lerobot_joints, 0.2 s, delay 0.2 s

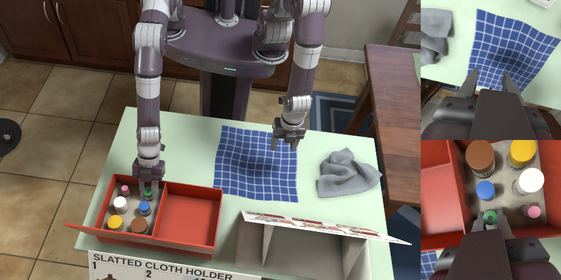R joints -12 53 30 67 -18 5 22, 600 -77 58, 42 7 -90, 14 -99 -1, 27. L joints 23 25 21 119 0 15 -8, 345 310 149, 0 0 -100, 26 -96 0, 55. Torso joints 774. Base. Camera 1094 244 1155, -57 -14 -81, -28 96 3
{"right_j1.pos": -12.2, "right_j2.pos": 52.7, "right_j3.pos": 30.4, "right_j4.pos": 67.0, "right_j5.pos": -18.0, "right_j6.pos": 4.7, "right_j7.pos": 21.9, "right_grip.pos": 29, "left_j1.pos": 23.2, "left_j2.pos": 25.1, "left_j3.pos": 20.9, "left_j4.pos": 119.2, "left_j5.pos": 0.3, "left_j6.pos": 14.9, "left_j7.pos": -8.1, "left_grip.pos": 58, "t1.pos": 773.9, "forward.pos": 0.0, "left.pos": 0.0, "turn_left.pos": 0.0}

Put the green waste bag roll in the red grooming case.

{"right_j1.pos": -12.2, "right_j2.pos": 51.8, "right_j3.pos": 31.5, "right_j4.pos": 66.8, "right_j5.pos": -18.8, "right_j6.pos": 4.3, "right_j7.pos": 22.7, "right_grip.pos": 45, "left_j1.pos": 23.2, "left_j2.pos": 25.1, "left_j3.pos": 20.9, "left_j4.pos": 119.2, "left_j5.pos": 0.3, "left_j6.pos": 14.9, "left_j7.pos": -8.1, "left_grip.pos": 58, "t1.pos": 773.9, "forward.pos": 0.0, "left.pos": 0.0, "turn_left.pos": 0.0}
